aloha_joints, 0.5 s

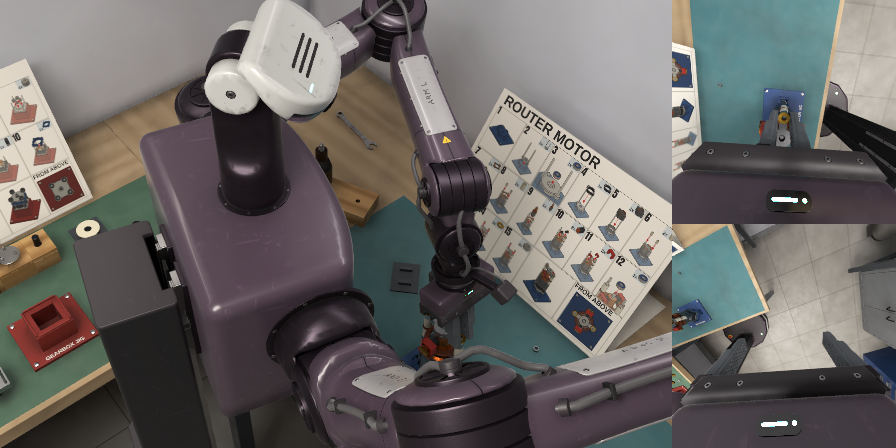R joints 4 141 -7 97 -81 50 96, 368 -492 458, 0 0 -100, 0 -100 0, 110. L joints 98 16 -105 118 -65 -6 -63, 343 -41 180, 6 -20 -98, -96 -28 0, 16. Torso joints 855. Base. Camera -113 -636 1269, 25 61 -75, 92 -39 0
[1.703, 0.287, -1.828, 2.068, -1.129, -0.097, -1.103, 0.14, 0.075, 2.462, -0.119, 1.694, -1.418, 0.878, 1.675, 1.00, 0.855, 0.000, 0.000, 0.000]

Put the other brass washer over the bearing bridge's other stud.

[1.697, 0.293, -1.835, 2.071, -1.125, -0.106, -1.107, 0.00, 0.075, 2.462, -0.119, 1.695, -1.418, 0.879, 1.676, 1.00, 0.855, 0.000, 0.000, 0.000]
